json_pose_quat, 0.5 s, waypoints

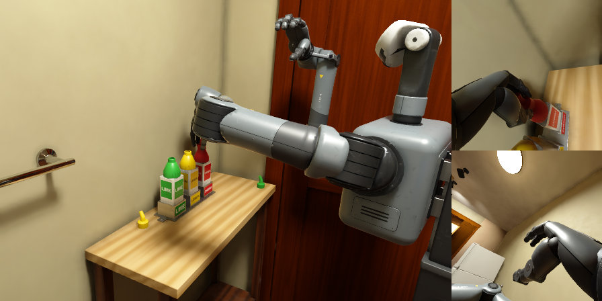R 363 18 573, -18 93 -32, 6 33 94, 68, tips 17 4 124, 27 89 125, 6 89 125, -16 89 121. L 698 22 202, 4 -1 -100, -84 54 -4, 23, tips 13 -30 122, 25 -67 124, 6 -70 124, -14 -63 121. Base. Camera -113 829 521, 63 -73 -28, -75 -66 4
{"right": {"position": [0.363, 0.018, 0.573], "rotation": [0.092, 0.029, -0.811, -0.577], "gripper": 0.068, "thumb": [0.017, 0.004, 0.124], "index": [0.027, 0.089, 0.125], "middle": [0.006, 0.089, 0.125], "ring": [-0.016, 0.089, 0.121]}, "left": {"position": [0.698, 0.022, 0.202], "rotation": [0.017, -0.480, 0.877, -0.015], "gripper": 0.023, "thumb": [0.013, -0.030, 0.122], "index": [0.025, -0.067, 0.124], "middle": [0.006, -0.070, 0.124], "ring": [-0.014, -0.063, 0.121]}, "base": [0.000, 0.000, 0.000]}

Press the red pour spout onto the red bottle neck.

{"right": {"position": [0.369, 0.019, 0.572], "rotation": [0.094, 0.028, -0.811, -0.577], "gripper": 0.069, "index": [0.028, 0.088, 0.125], "ring": [-0.017, 0.089, 0.121]}, "left": {"position": [0.700, 0.023, 0.207], "rotation": [0.009, -0.478, 0.878, -0.007], "gripper": 0.008, "thumb": [0.021, -0.062, 0.108], "index": [0.023, -0.047, 0.117], "middle": [0.006, -0.056, 0.120], "ring": [-0.014, -0.062, 0.121]}, "base": [0.000, 0.000, -0.001]}
